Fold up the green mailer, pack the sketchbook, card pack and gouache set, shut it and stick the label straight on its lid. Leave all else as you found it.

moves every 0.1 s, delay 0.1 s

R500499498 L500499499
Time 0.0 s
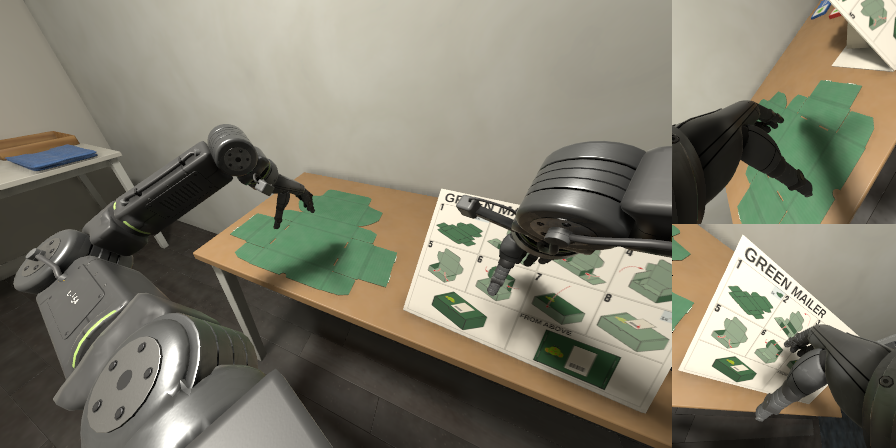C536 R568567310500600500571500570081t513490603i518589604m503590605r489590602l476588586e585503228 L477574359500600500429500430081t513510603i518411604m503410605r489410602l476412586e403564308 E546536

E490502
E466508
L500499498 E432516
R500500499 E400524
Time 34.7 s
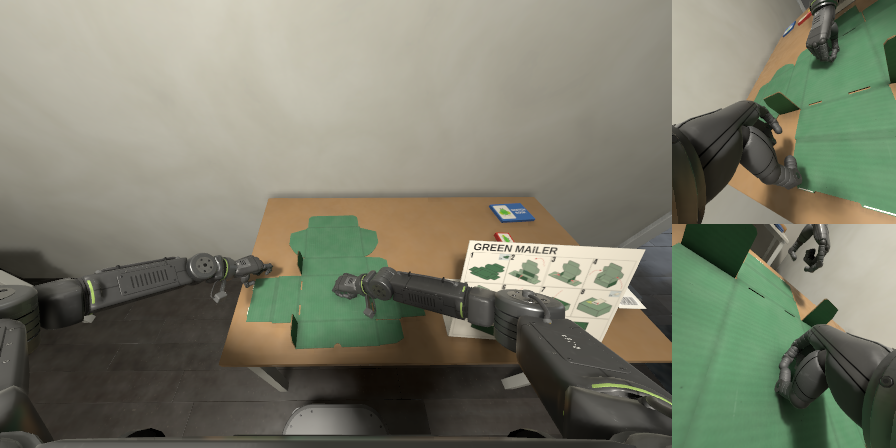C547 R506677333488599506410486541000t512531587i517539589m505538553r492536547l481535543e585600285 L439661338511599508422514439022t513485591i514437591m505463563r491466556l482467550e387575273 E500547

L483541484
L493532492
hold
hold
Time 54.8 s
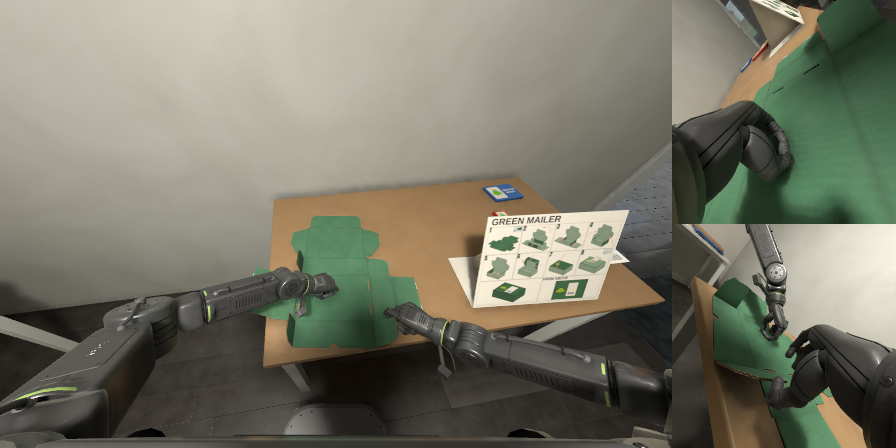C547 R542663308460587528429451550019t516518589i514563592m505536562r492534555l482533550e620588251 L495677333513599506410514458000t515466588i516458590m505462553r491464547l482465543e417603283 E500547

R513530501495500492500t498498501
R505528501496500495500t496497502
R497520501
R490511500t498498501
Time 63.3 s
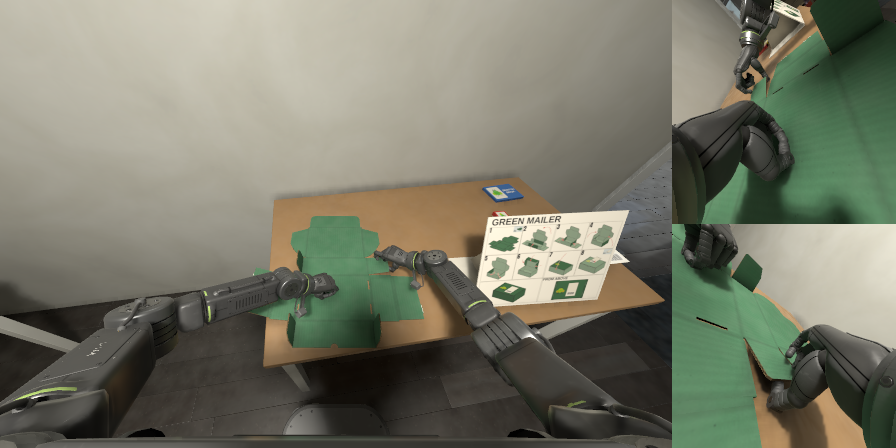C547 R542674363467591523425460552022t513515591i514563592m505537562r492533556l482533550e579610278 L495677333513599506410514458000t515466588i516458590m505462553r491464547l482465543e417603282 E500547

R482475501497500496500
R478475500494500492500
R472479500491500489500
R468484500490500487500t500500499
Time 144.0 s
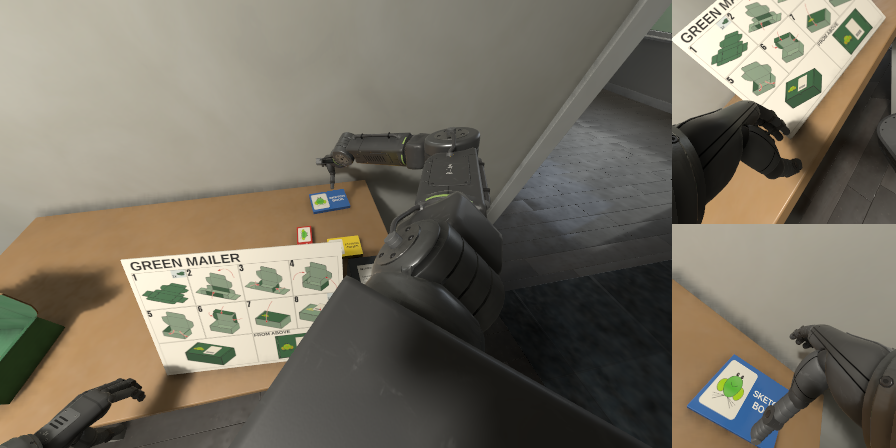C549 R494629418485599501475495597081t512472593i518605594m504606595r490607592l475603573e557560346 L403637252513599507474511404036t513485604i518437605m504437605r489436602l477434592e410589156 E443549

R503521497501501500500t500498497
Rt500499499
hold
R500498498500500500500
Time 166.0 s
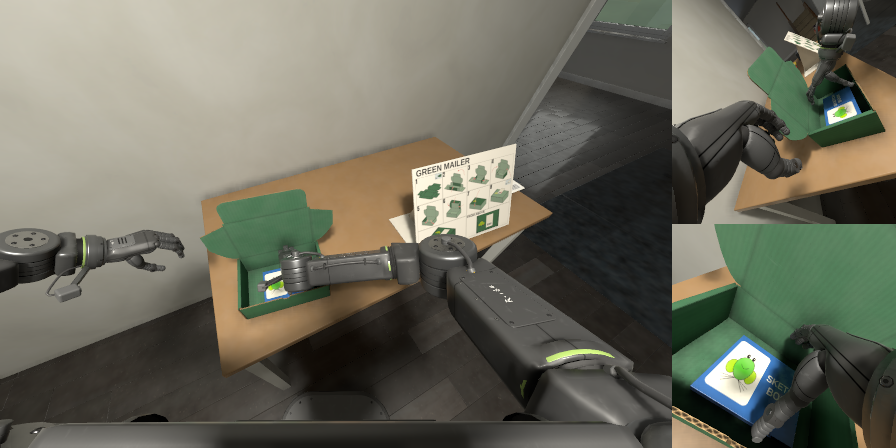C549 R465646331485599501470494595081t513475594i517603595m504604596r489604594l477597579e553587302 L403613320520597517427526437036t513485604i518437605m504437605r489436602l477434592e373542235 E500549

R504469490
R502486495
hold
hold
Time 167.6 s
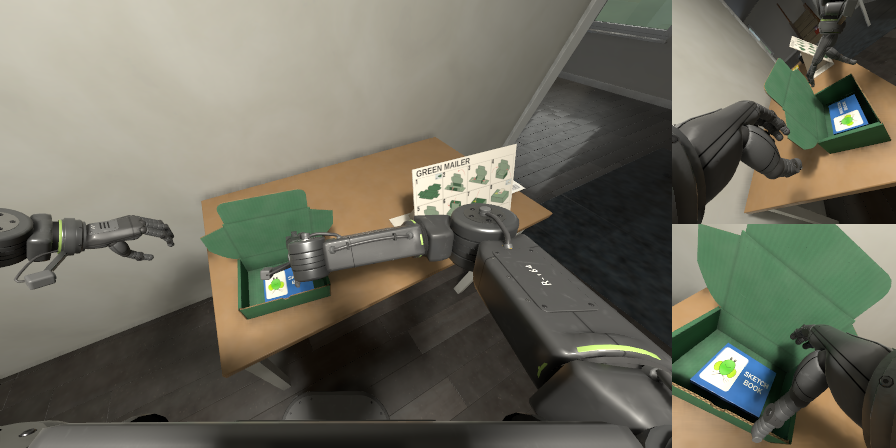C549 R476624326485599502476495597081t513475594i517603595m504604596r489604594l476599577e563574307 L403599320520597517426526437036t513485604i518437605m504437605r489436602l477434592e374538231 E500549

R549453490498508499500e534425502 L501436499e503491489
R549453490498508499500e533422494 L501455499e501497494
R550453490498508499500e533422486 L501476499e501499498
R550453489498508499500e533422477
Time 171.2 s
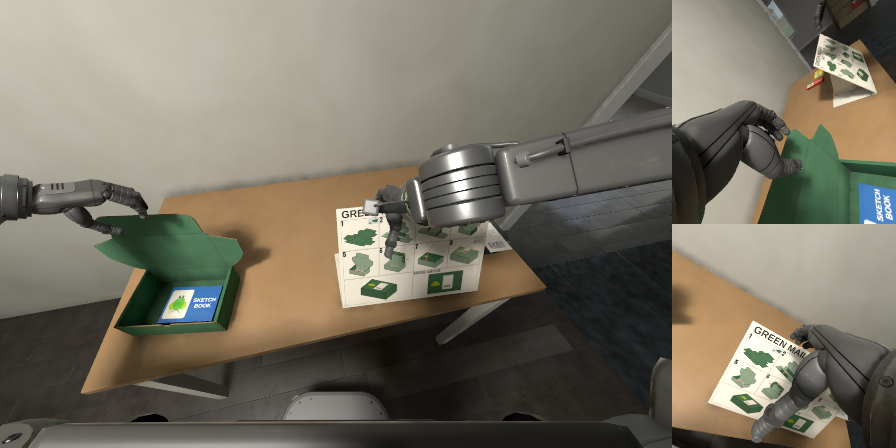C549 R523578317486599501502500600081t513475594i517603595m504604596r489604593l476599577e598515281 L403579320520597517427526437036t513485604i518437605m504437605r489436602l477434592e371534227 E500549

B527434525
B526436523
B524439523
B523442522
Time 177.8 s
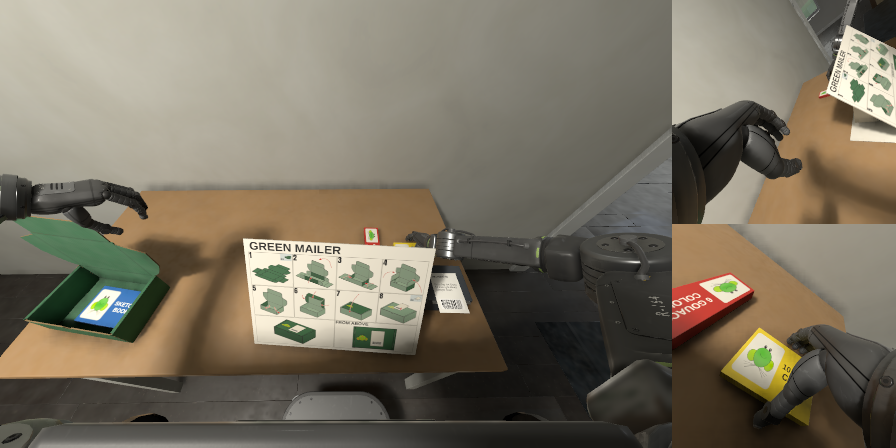C549 R567661359486599500502500600081t513485601i517593602m503593603r490593600l477588586e606570288 L403579320520597517427526437036t513485604i518437605m504437605r489436602l477434592e374533226 E500549

Rt500509501i500492501m500491501r500490501l500496502
Rt500495499i500493501m500489501r500494500l500501500
Rt500495499i500499501m500498501r500495500l500499501
Rt500502501i500497501r500499500l500501500
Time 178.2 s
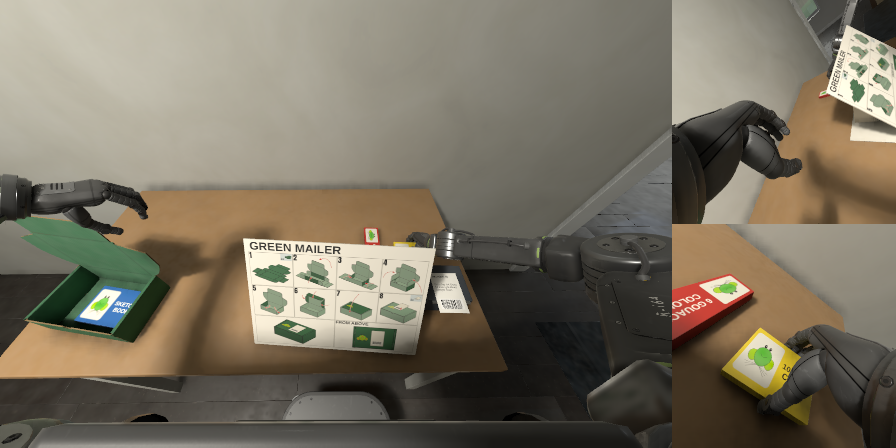C549 R567661359486599501502500600078t513493604i517582605m503584604r490581602l477581590e606570288 L403579320520597517427526437036t513485604i518437605m504437605r489436602l477434592e374534227 E500549

Rt500512503i500493501m500496501r500498500l500499500
Rt500514503i500492500r500498500
Rt500514503i500491500m500492500r500497500l500499501
Ri500491500m500492500r500497501l500498501
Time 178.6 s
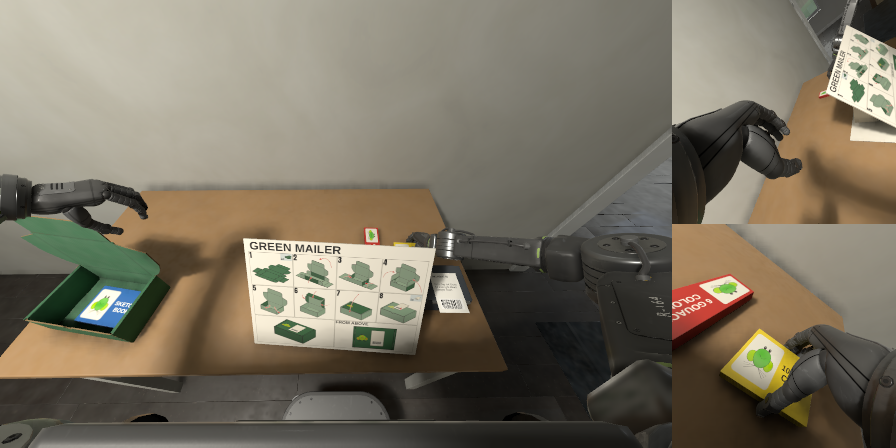C549 R567661359486599501502500600077t513492604i517580606m504584605r490580602l477578590e606570288 L403579320520597517427526437036t513485604i518437605m504437605r489436602l477434592e374534227 E500549

Rr500496501
Rt500514503i500491501m500496501l500499500
Rr500498500
hold
hold
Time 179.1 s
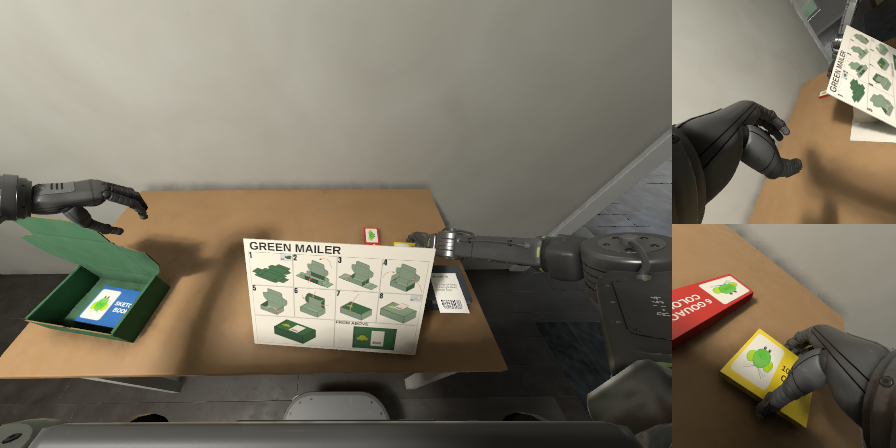C549 R567661359486599500502500600076t513492604i517580605m504580605r489580602l477577591e606570288 L403579320520597517427526437036t513485604i518437605m504437605r489436602l477434592e374534227 E500549

R500502498500500500500
R500498499
R500493498
R500482499
R500470499
R501469499
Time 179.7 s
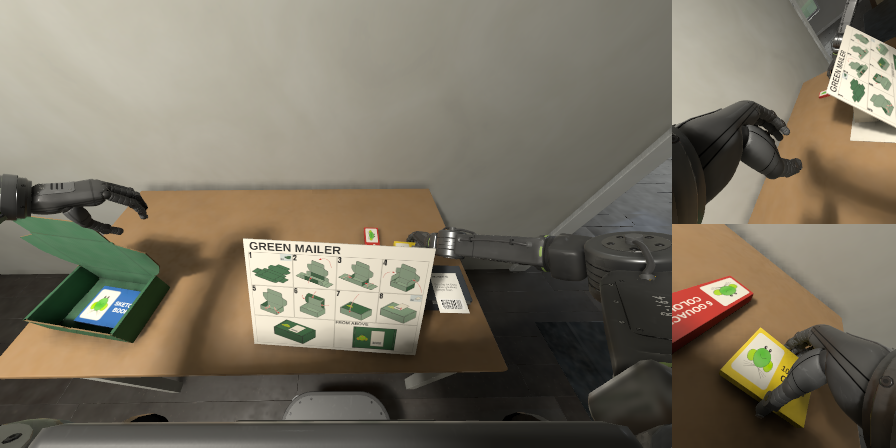C549 R567659359486599500501500600076t513492604i517580605m504580606r489580602l478577591e607568288 L403579320520597517427526437036t513485604i518437605m504437605r489436602l477434592e374533226 E500549

R500478499
R501490499
hold
hold
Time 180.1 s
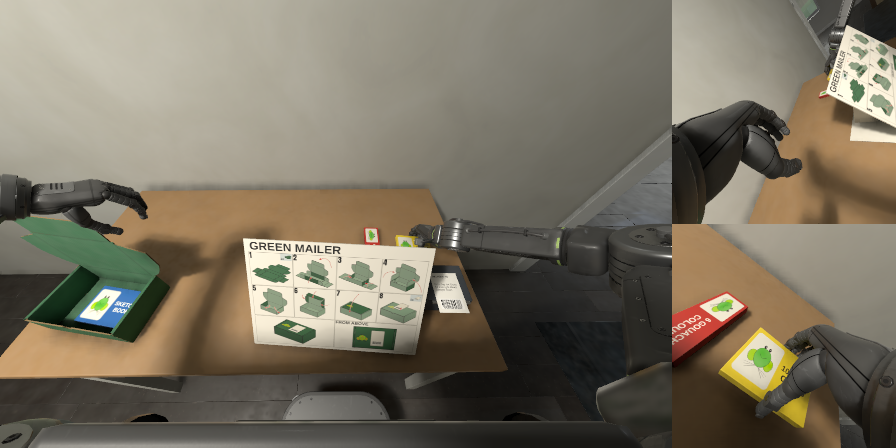C549 R567651359486599500502500600076t513492604i517580605m504580606r489580602l478576591e609563287 L403578320520597517427526437036t513485604i518437605m504437605r489436602l477434592e374533227 E500549

Rt498514503i500490501r501497500l499501500
R499495498
R496478495500498500500e504483499
R492458491500496500500
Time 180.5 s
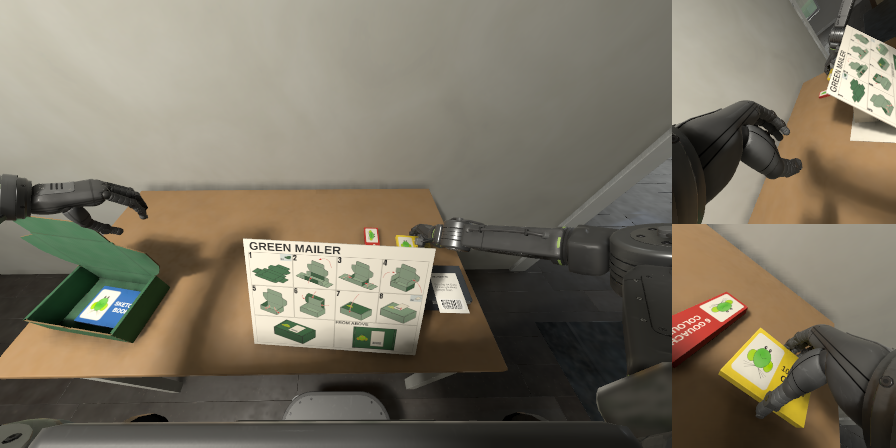C549 R567651359486599500501500600076t513491604i517579605m504580606r490579602l477577591e609563287 L403578320520597517427526437036t513485604i518437605m504437605r489436602l477434592e374533226 E500549

R489443488500495500500
R487437486500495500500
R487436485499495500500
R487435485499494500500t501514503m500498499l499501500e512475484
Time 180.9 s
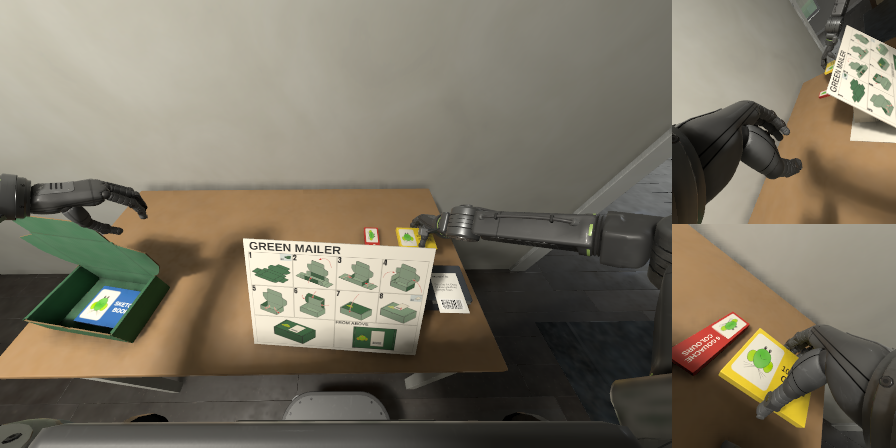C549 R563634356486599500497499600076t512491604i517579605m504580606r490579602l477577591e613553283 L403578320520597517427526437036t513485604i518437605m504437605r489436602l477434592e374533226 E500549

R486436485499494501500e511477483
R485436484500494501500e509476484
R481440480500494500500t500514503r500497500l500499500e506478487
R477443475499494500500e503478490
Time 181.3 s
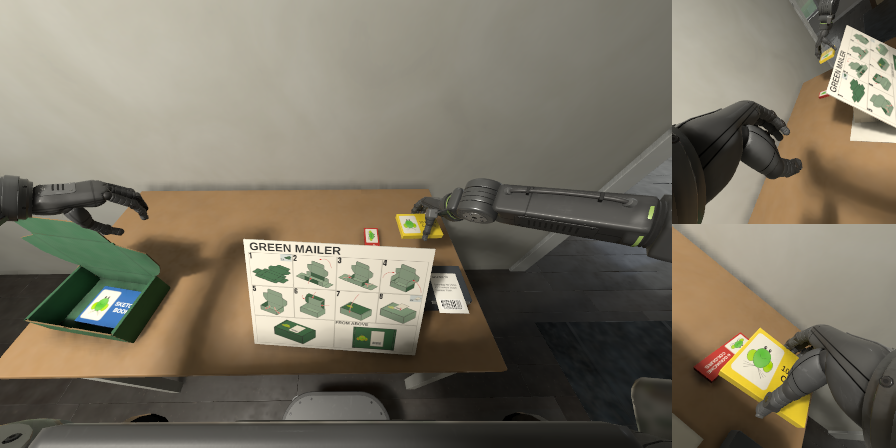C549 R558613351486599499491499600075t513492604i517579605m504580605r490579602l476578591e617545277 L403579320520597517427526437036t513485604i518437605m504437605r489436602l477434592e374534227 E500549

R470451469499494500500
R465457464499494500500
R460464460499494500500
R458469458500494500500
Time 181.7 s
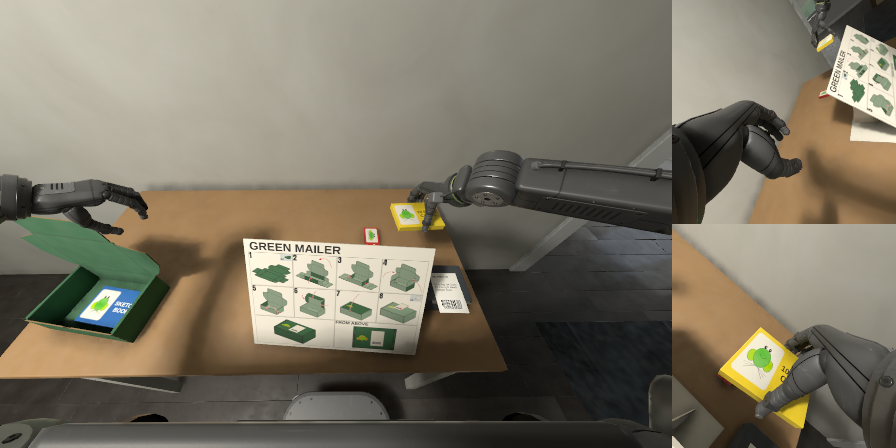C549 R549596342486599498484500599076t514491604i517579605m504580605r490579602l477576591e619538274 L403579320520597517427526437036t513485604i518437605m504437605r489436602l477434592e374534227 E500549

R457472457500494500500
R457473456499495500500
R457472456499495500500e482475514
R459474458499495501500e480473514
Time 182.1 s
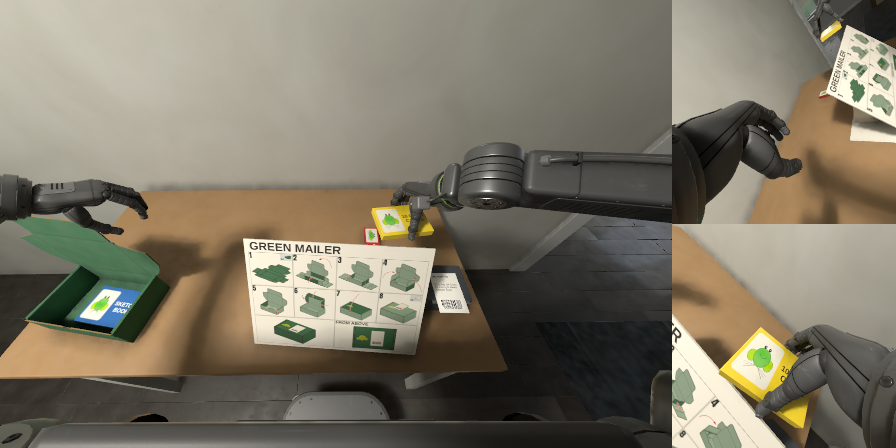C549 R535586328486599498478499597076t514491604i517579605m504580605r490579602l477576591e616533277 L403579320520597517427526437036t513485604i518437605m504437605r489436602l477434592e374534227 E500549

R471482470
R485490483
R496497493500499500500t498514503
hold
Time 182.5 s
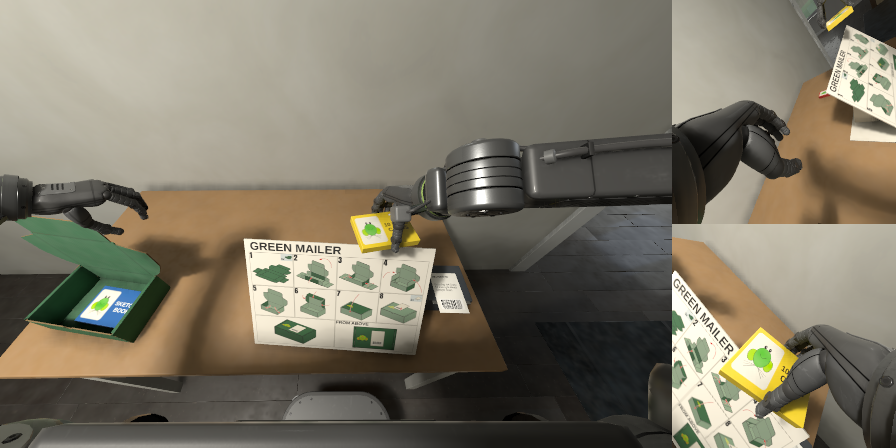C549 R524579317486599496474500596076t514491604i517579605m504580605r490579602l477576591e611526281 L403579320520597517427526437036t513485604i518437605m504437605r489436602l477434592e375534227 E500549

hold
R501499499
B500501500
B498505498
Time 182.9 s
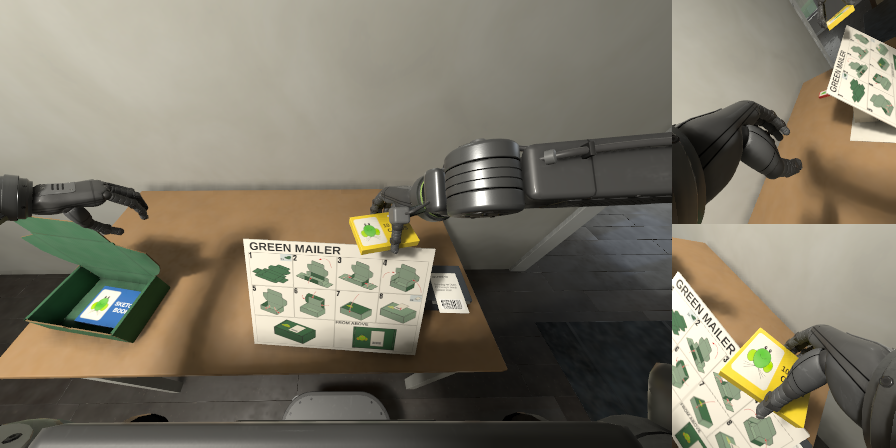C549 R524579317486599497473500596076t513491604i517579605m504580605r490579602l477576591e610525281 L403579320520597517427526437036t513485604i518437605m504437605r489436602l477434592e374534227 E500549

B496511496
B494516495
B492522493
B490527491
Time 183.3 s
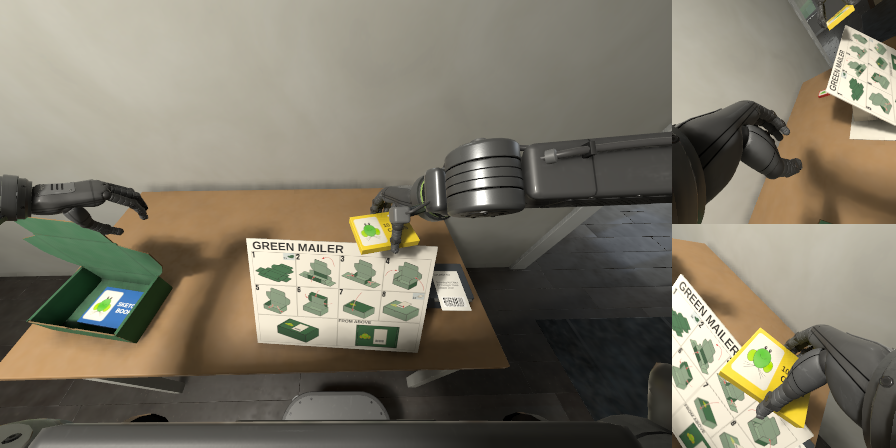C549 R524579317486599496473500596076t513491604i517579605m504580605r490579602l477576591e609525280 L403579320519597517426526437036t513485604i518437605m504437605r489436602l477434592e374533226 E500549

B489532490
B487537488
B485542486
B484547485
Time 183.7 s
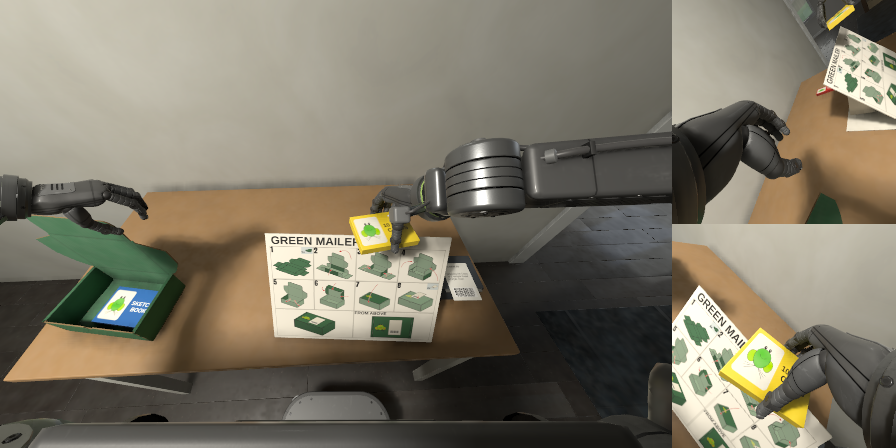C549 R524579317486599496473500596076t513491604i517579605m504580605r490579602l477576591e610525280 L403579320520597517426526437036t513485604i518437605m504437605r489436602l477434592e374534226 E500549

B483551484
Rt500514503m500497501l499501500 B481554483
B480557482
B480560481
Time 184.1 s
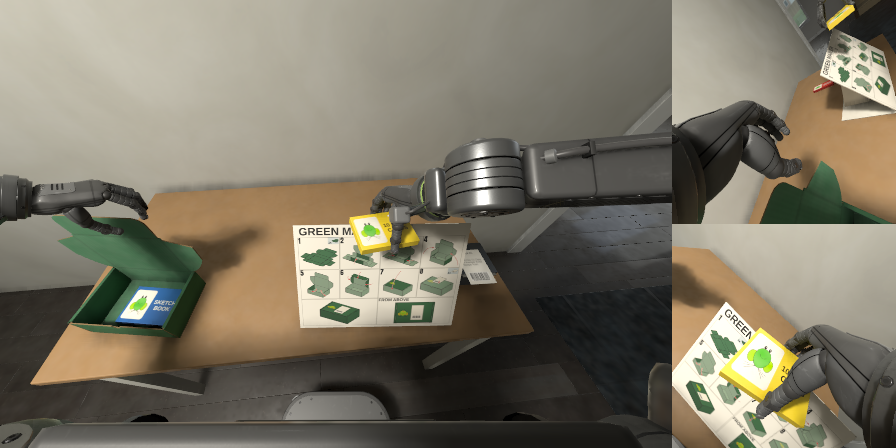C549 R524579317486599496473500596076t513491604i517579605m504580605r490579602l477577591e610525280 L403579320520597517427526437036t513485604i518437605m504437605r489436602l477434592e374534226 E500549

B479563479
Rl501499500 B478565479
B477566479
Rl501498501 B477567478
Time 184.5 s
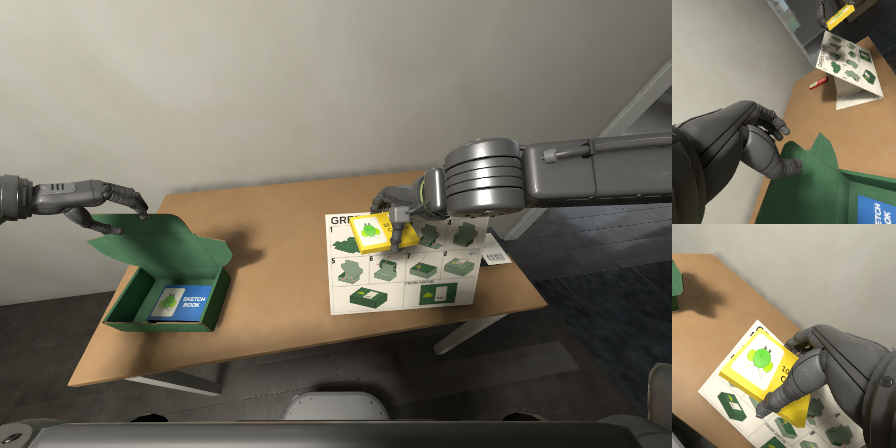C549 R524579317486599496473500596075t513492604i517579605m504580606r490579602l476577591e610525280 L403579320520597517427526437036t513485604i518437605m504437605r489436602l477434592e374534227 E500549

B477568478
B477568478
B477567478
B477566478
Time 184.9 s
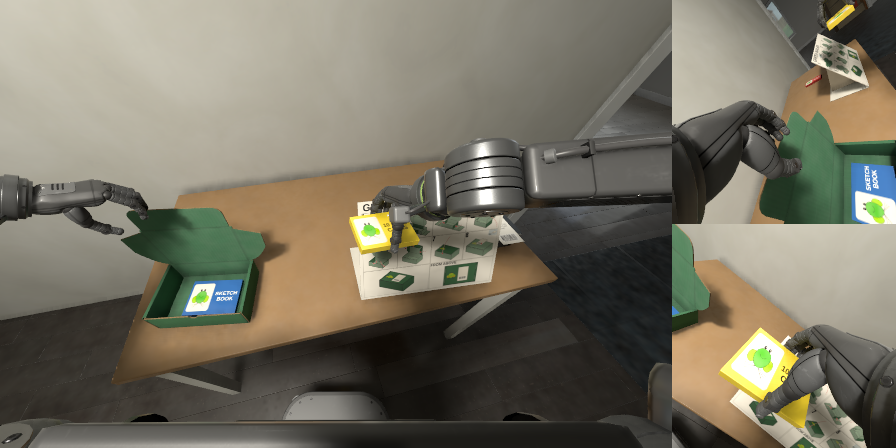C549 R524579317486599497473500596075t513492604i517579605m504580606r490579602l477576591e610525281 L403579320520597517427526437036t513485604i518437605m504437605r489436602l477434592e374534227 E500549

B478565479
B479564480
B479561481
Rt500513503l499499500 B480558481
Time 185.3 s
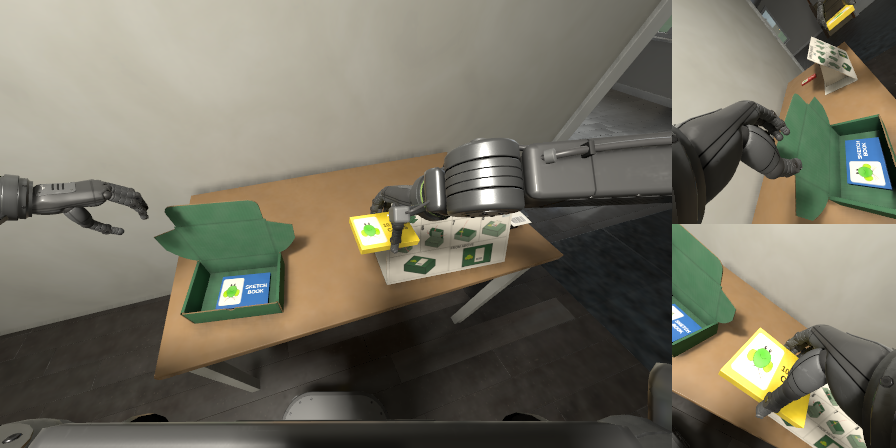C549 R524579317486599497473500596075t513492604i517579605m504580606r490579602l477576591e610526281 L403579320520597517427526437036t513485604i518437605m504437605r489436602l477434592e374534227 E500549

B481555482
B482552483
B483548485
B485544486
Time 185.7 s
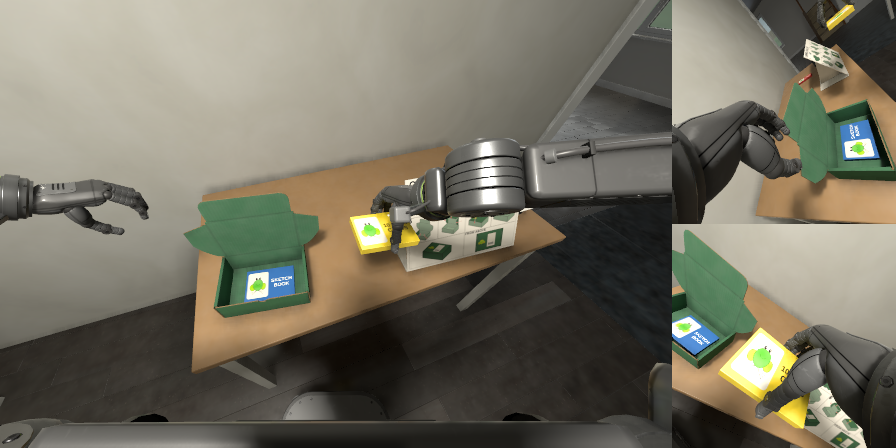C549 R524579317486599497473500596076t513491604i517579606m504580606r490579602l476576591e611526281 L403579320520597517427526437036t513485604i518437605m504437605r489436602l477434592e375534227 E500549

B487539487
B488534489
B490529491
B492524492
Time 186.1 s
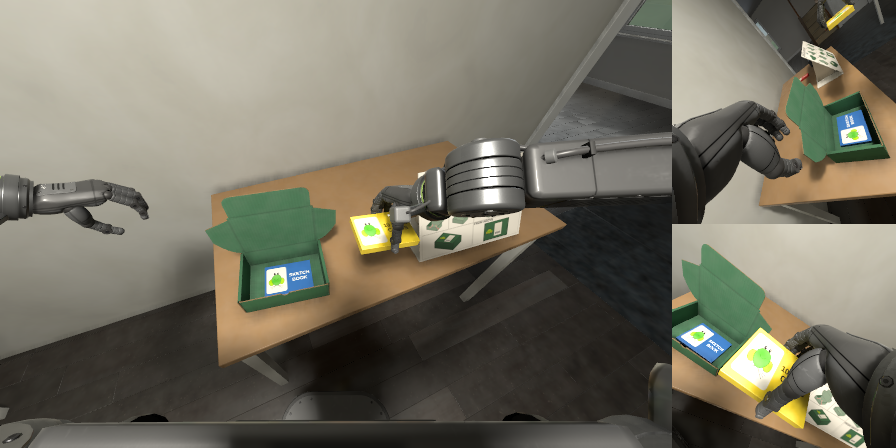C549 R524579317487599497473500596076t513491604i517579606m504580606r490579602l476576591e611526281 L403579320520597517427526437036t513485604i518437605m504437605r489436602l477434592e375534227 E500549

B493518494
B495512496
B497507498
hold
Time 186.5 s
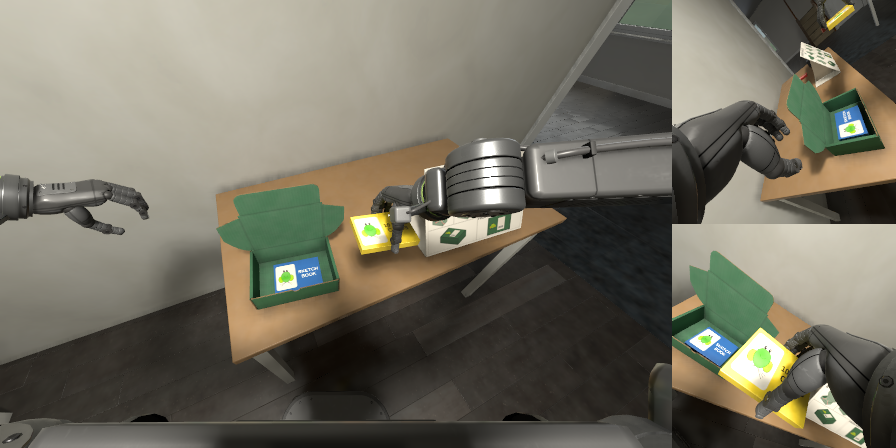C549 R524579317487599497473500596076t513491604i517579606m504580606r490579602l476576591e611526281 L403579320520597517427526437036t513485604i518437605m504437605r489436602l477434592e375534227 E500549

hold
hold
hold
hold
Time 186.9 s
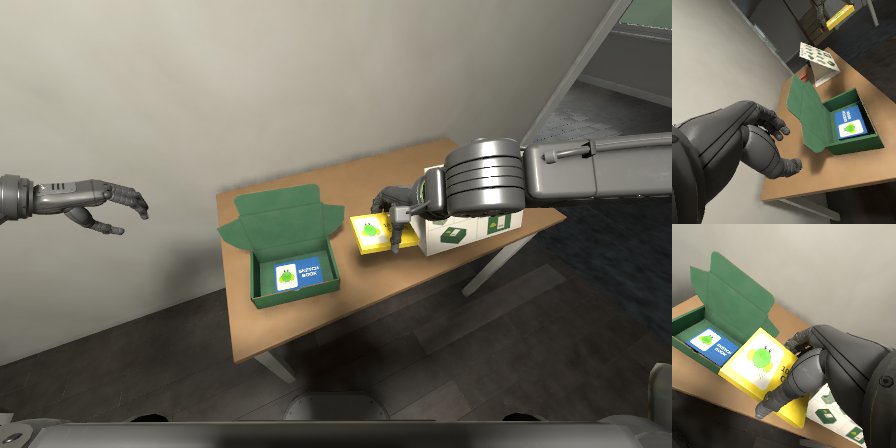C549 R524579317486599496473500596076t513491604i517579606m504580606r490579602l476576591e610526280 L403579320520597517426526437036t513485604i518437605m504437605r489436602l477434592e374534227 E500549

R486514503
R473530508
R462542513
R458545514t498514503l500501500
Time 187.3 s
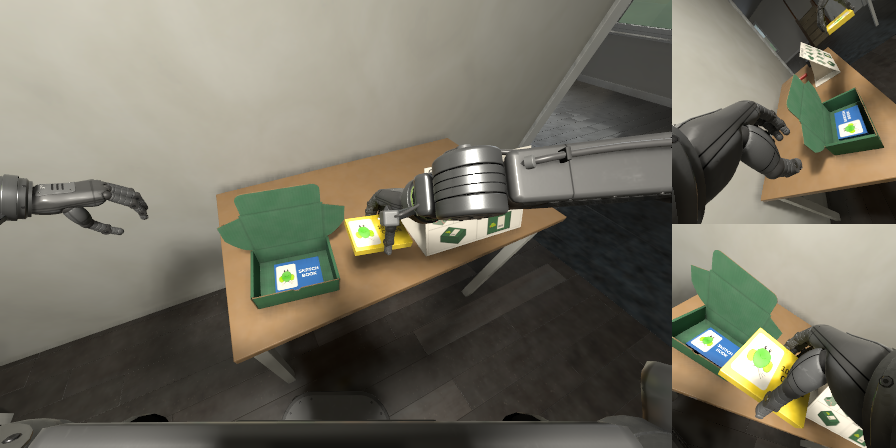C549 R520583319487599496473500596076t513491604i517579606m504580606r490579602l476576591e606526286 L403579320520597517427526437036t513485604i518437605m504437605r489436602l477434592e374534227 E500549

R457546514e453520541
R457546512e452523537
R458545512l501498501
R458545512
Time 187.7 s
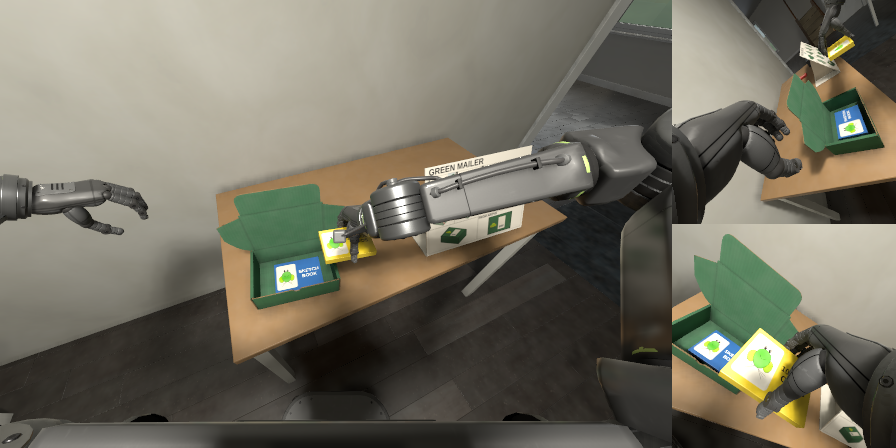C549 R506598323487599496473501596076t512491604i517579606m504580606r490579602l476577591e591532299 L403579320520597517427526437036t513485604i518437605m504437605r489436602l477434592e375533226 E500549

R458546513
R458546513e453535519
R458546513e451533515
R458545513t500513503m500498499
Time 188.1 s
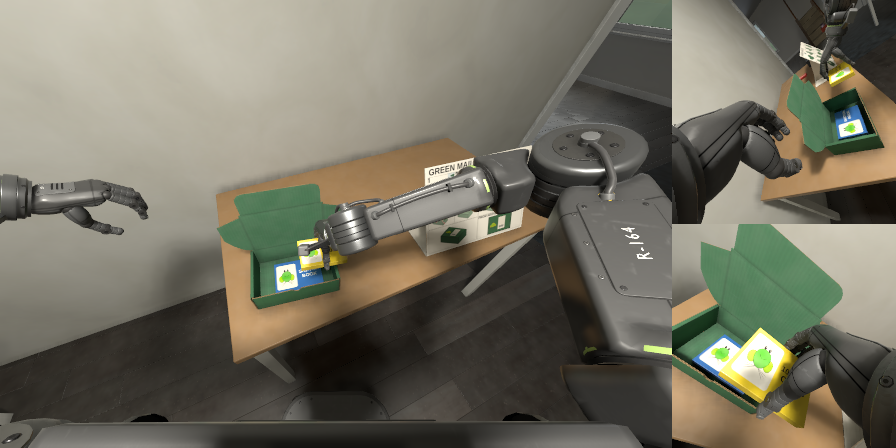C549 R491614328487599496473501596076t512491604i517579606m504580606r490579602l477576591e574543308 L403579320520597517427526437036t513485604i518437605m504437605r489436602l477434592e375533226 E500549

R458545513
R460544513
R472539512
R484533510t500513503l499500500
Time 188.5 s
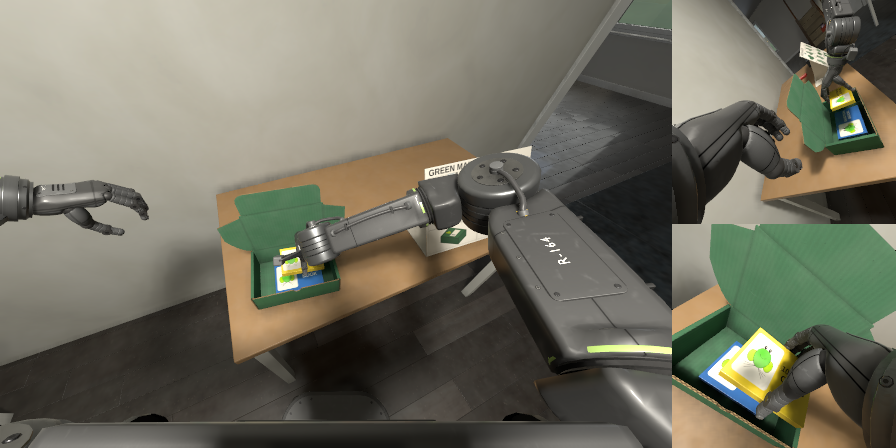C549 R477630333487599496473501596076t513491604i517579606m504580605r490579602l477576591e559556311 L403579320520597517427526437036t513485604i518437605m504437605r489436602l477434592e375533226 E500549

R494529510e485519498
R498528509e489519497
R500528506e492525496
R500529503e498532493
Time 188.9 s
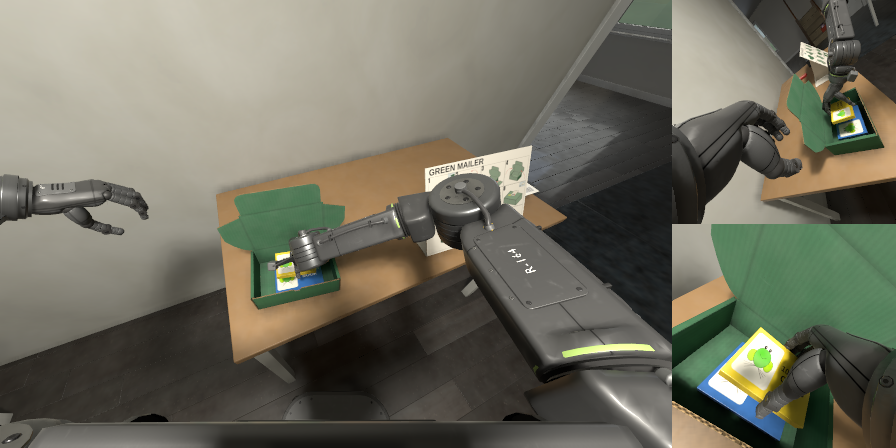C549 R472641337487599496473500596076t513491604i517579606m504580605r490579602l476575592e552563310 L403579320520597517427526437036t513485604i518437605m504437605r489436602l477434592e375533226 E500549

R501530500e496531493
R502530499
R501526499
R501520499
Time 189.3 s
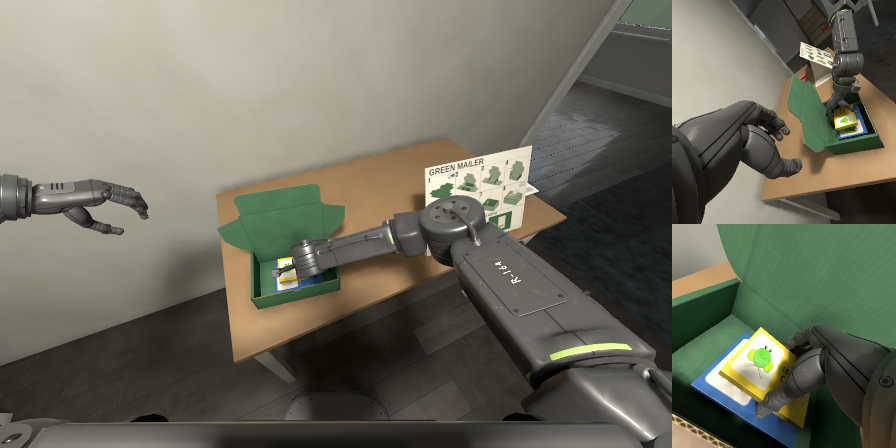C549 R472651338487599496473500596076t513491604i517579606m504580605r490579602l476575592e551573308 L403579320520597517427526437036t513485604i518437605m504437605r489436602l477434592e375533226 E500549

R501512499
hold
hold
hold
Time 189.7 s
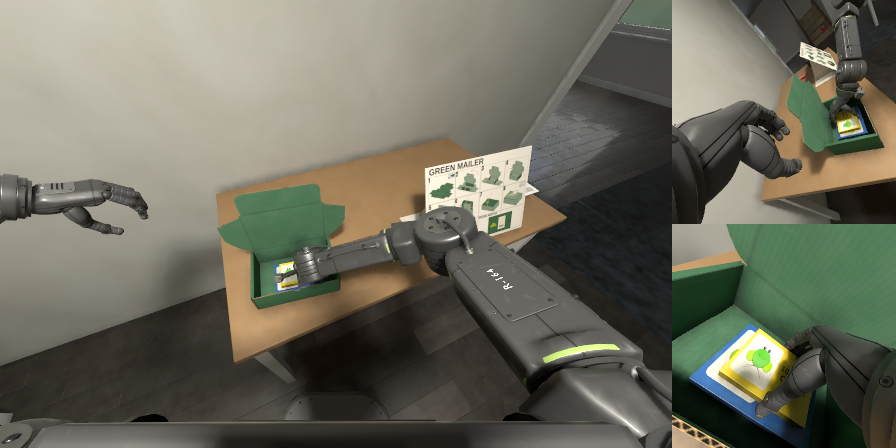C549 R472657338487599496473500596076t514491604i517579606m504580605r490579602l477576591e550577307 L403579320520597517427526437036t513485604i518437605m504437605r489436602l477434592e375533226 E500549

Rt499510502i500493500
Rt500503501i500498500m500499500r500499500
Rt500499500i500501500m500501500r500501500l500501500
Rt500499500i500502500m500502500r500502500
Rt500499499i500502500m500503500r500503500l500502499
Rt500498499i500502500m500503500r500503500l500502499
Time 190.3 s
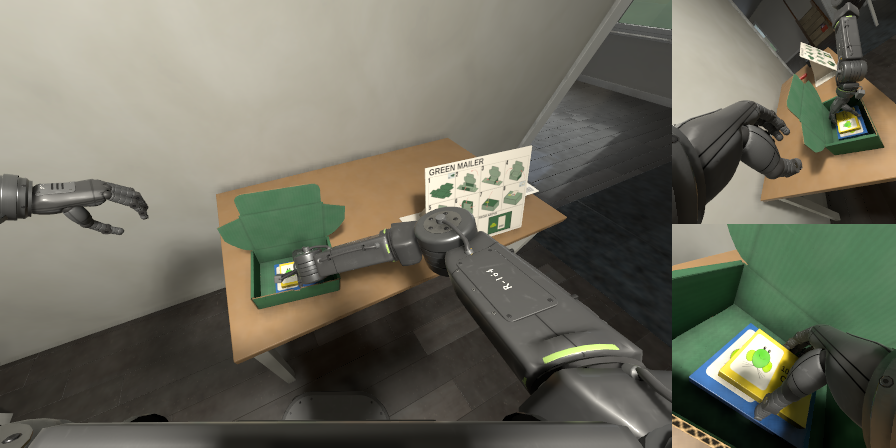C549 R472657338487599497473500596079t514489603i517581605m504581605r490580602l477577591e550577307 L403579320520597517427526437036t513485604i518437605m504437605r489436602l477434592e375533226 E500549

Rt499494497i500504500m500507500r500507500l499506497
Rt499496497i500508498m500511499r500510499l499509496
Rt499499499i500507498m500511499l500509495
Rt499502501m500506499l500506496
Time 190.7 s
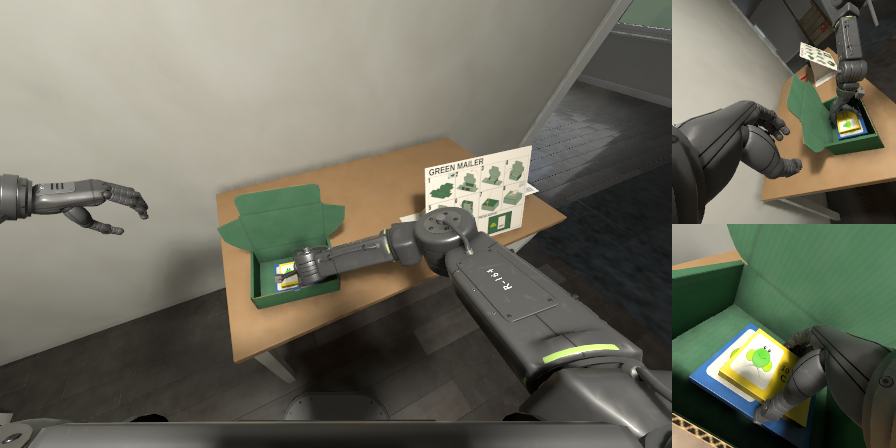C549 R472657338487599497473500596081t513485601i518585605m504588605r490587602l476583588e550577307 L403579320520597517427526437036t513485604i518437605m504437605r489436602l477434592e375533226 E500549

R501497499t501502502m499500500
R501485499t500502501i500501500m500498500
R501472499
R501462498e505474508
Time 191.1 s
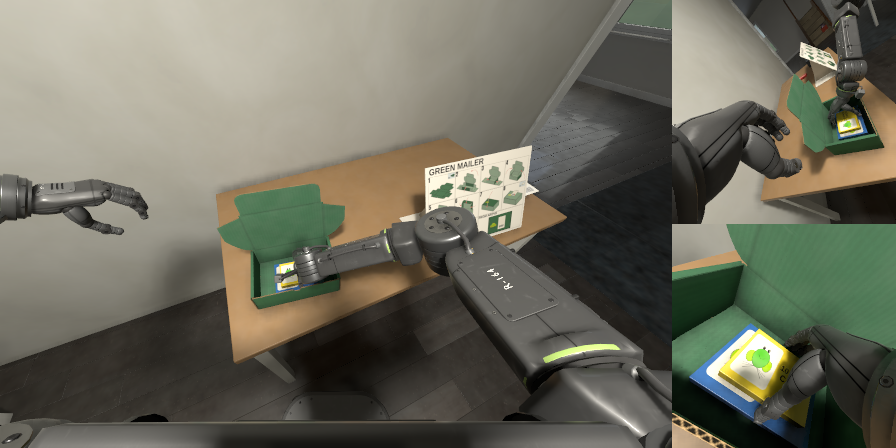C549 R472656338487599496473500596081t513487602i518590603m503592604r490591601l477587586e551576307 L403579320520597517427526437036t513485604i518437605m504437605r489436602l477434592e375533226 E500549

R502458496
R503454491
R504454487
R504466489
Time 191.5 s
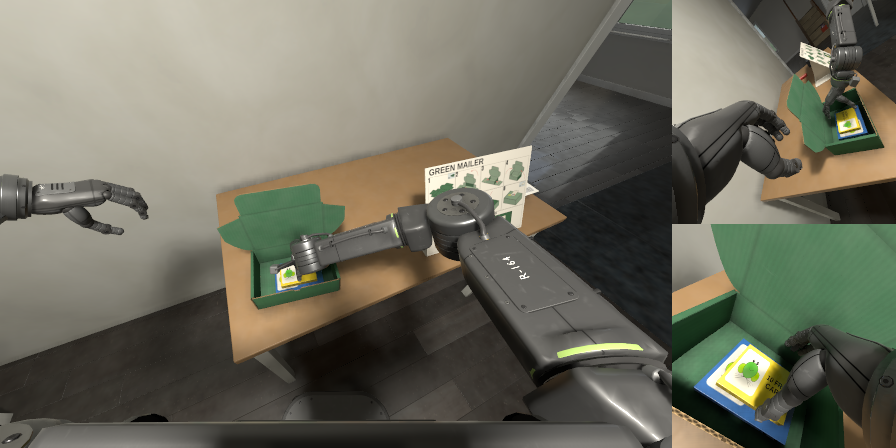C549 R472642337486599497473499596081t513488602i518591603m504592604r490591601l477587586e554567309 L403579320520597517427526437036t513485604i518437605m504437605r489436602l477434592e375533226 E500549

R503482493
hold
hold
hold
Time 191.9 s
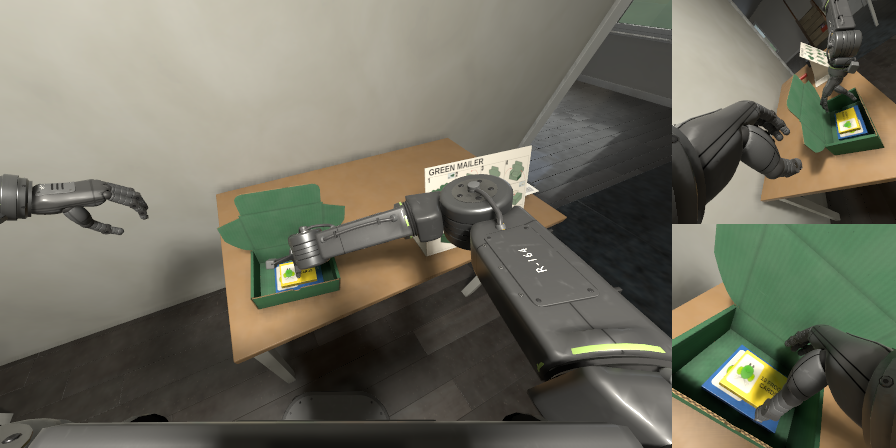C549 R473634334486599497473500596081t513488602i518591603m504592604r490591601l477587586e556563310 L403579320520597517427526437036t513485604i518437605m504437605r489436602l477434592e375533226 E500549

hold
R519488497502497500500e517487501
R538478495503494500500e539478499
R553469494504491501500e555471495
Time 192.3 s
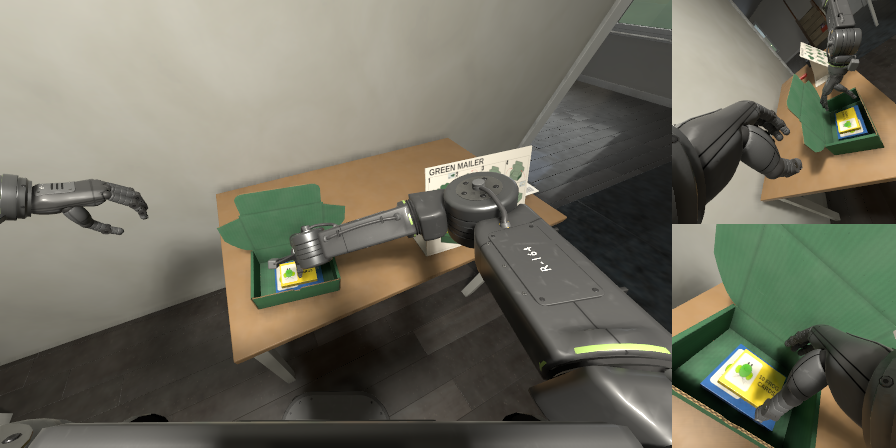C549 R476632334487599498472499596081t513488602i518591603m504592604r490591601l477587586e558561310 L403579320520597517427526437036t513485604i518437605m504437605r489436602l477434592e375533226 E500549

R558467493504490501500
R558467493505490500500
R557467493505490500500
R557467493505490500500e560471472
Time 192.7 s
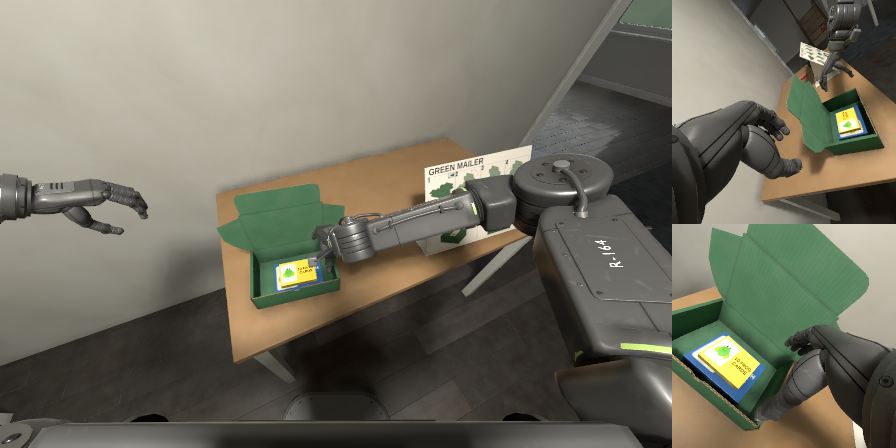C549 R494621332486599502461493592081t513488602i518591603m504592604r490591601l477588586e578552308 L403578320520597517427526437036t513485604i518437605m504437605r489436602l477434592e374533226 E500549

R557467493505490500500
R558468493504490500500
R558468493504490500500
R558468493504490500500
